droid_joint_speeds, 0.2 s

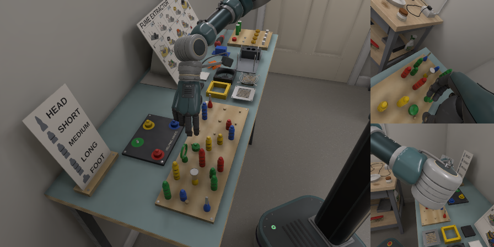R joints 16 64 -37 105 84 -50 -42, 444 -235 930, 0 -1 -100, 50 87 -1, 28, tips 14 25 124, 24 68 125, 6 68 125, -10 40 66, -21 39 59. Torso joints 841. Base. Camera 639 293 1487, -22 -69 -69, -93 36 -7

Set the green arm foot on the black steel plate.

[-0.05, -0.11, -0.06, -0.13, -0.06, 0.08, -0.10, 0.71, 0.000, 0.000, 0.000, 0.000, 0.000, 0.000, 0.000, 0.000, 0.000, 0.000, 0.000, 0.000, 0.000, 0.000, 0.000, -0.001, 0.000, 0.000, 0.00]
